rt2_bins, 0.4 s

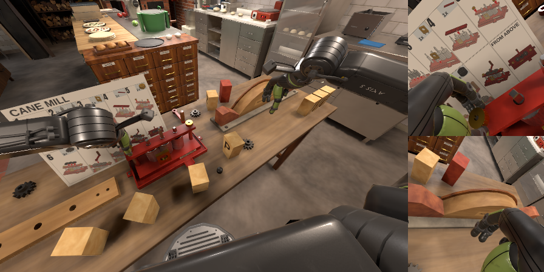R 457 -359 1005, 0 0 -100, 97 -26 0, 56, tips 15 11 124, 24 83 126, 6 82 125, -10 40 66, -21 39 59. L 419 169 940, 0 3 -100, -93 -36 -1, 22, tips 14 -28 124, 24 -64 125, 6 -65 125, -10 -43 56, -22 -42 51. Base. Camera 98 -19 1315, 64 -15 -76, -23 -97 0

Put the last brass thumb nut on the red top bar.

0 128 128 128 128 128 128 106 128 128 128 128 128 128 128 128 128 128 128 128 128 128 128 128 128 128 128 128 125 236 128 128 128 128 128 128 128 128 128 128 128 128 128 128 128 128 128 128
